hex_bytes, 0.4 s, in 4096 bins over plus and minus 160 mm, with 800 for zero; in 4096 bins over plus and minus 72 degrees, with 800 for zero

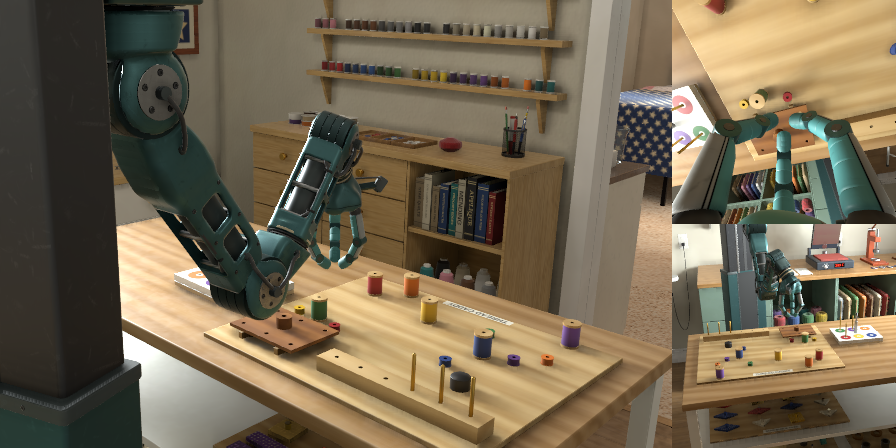R 7 420 1266, 2 100 7, -1 7 -100, 16, tips 0 -17 152, 14 8 152, -14 8 153. Base. Camera 1404, 1 27 96, 100 -2 0

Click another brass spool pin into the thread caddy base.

A40C5C81E816836961E3C800800800800800800800800800800800800
